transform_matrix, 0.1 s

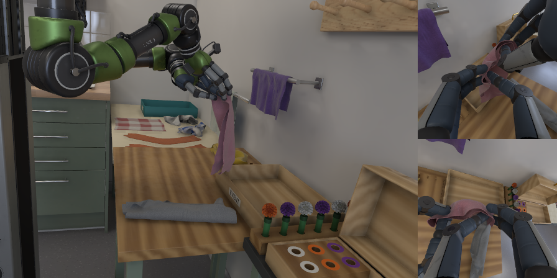R 471 -26 320, 67 -27 -69, 12 -88 45, 0, tips 0 -4 142, 12 6 145, -12 6 145. L 462 42 301, 67 -64 -37, -73 -67 -16, 0, tips 0 5 142, 12 -8 145, -12 -8 145. Camera 199 -919 455, 25 93 -28, 97 -23 10
right matrix: 0.731 0.119 0.672 0.471 0.388 -0.883 -0.266 -0.026 0.561 0.455 -0.691 0.320; gripper: 0.000; thumb: 0.000 -0.004 0.142; index: 0.012 0.006 0.145; middle: -0.012 0.006 0.145
left matrix: 0.139 -0.726 0.674 0.462 -0.376 -0.668 -0.642 0.042 0.916 -0.164 -0.366 0.301; gripper: 0.000; thumb: 0.000 0.005 0.142; index: 0.012 -0.008 0.145; middle: -0.012 -0.008 0.145

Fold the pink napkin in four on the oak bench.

right matrix: 0.656 0.240 0.715 0.467 0.534 -0.817 -0.216 -0.025 0.533 0.524 -0.665 0.317; thumb: 0.000 0.005 0.137; index: 0.012 -0.002 0.141; middle: -0.012 -0.002 0.142
left matrix: 0.100 -0.737 0.669 0.458 -0.420 -0.640 -0.643 0.046 0.902 -0.217 -0.374 0.300; thumb: 0.000 -0.004 0.138; index: 0.012 0.001 0.141; middle: -0.012 0.001 0.141
